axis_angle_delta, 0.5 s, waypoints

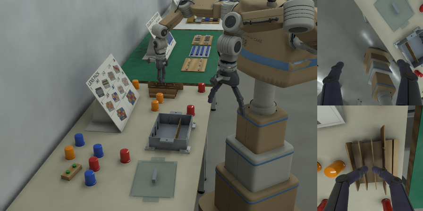R 292 -559 75, 0 1 -100, -71 -70 -1, 8, tips 0 -13 146, 0 12 146. L 401 246 308, 0 0 -100, 32 -95 0, 126, tips 0 75 146, 0 -74 147. Base. Camera 1103 1222 933, -36 -81 -46, -91 42 -4

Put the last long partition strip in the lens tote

right position: -1.2 -4.5 -0.2; rotation: -0.07 -0.05 1.00 8.5; gripper: 0.8; thumb: 0.0 0.0 0.0; index: 0.0 0.0 0.0
left position: 0.0 0.1 -0.1
base: 0.0 0.0 0.0
